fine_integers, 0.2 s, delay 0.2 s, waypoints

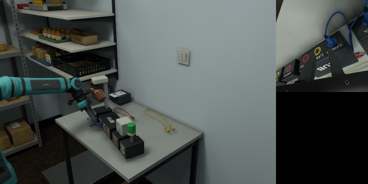R 573 -57 118, 28 -34 -90, 78 63 1, 27. Base. Camera -305 -1092 816, 73 57 -38, 61 -79 -2
57325,-5700,11809,11693,24488,-2641,2740,0,0,0

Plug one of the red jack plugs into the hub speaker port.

65713,-15125,14390,17519,23749,-2018,2739,19,-15,-7
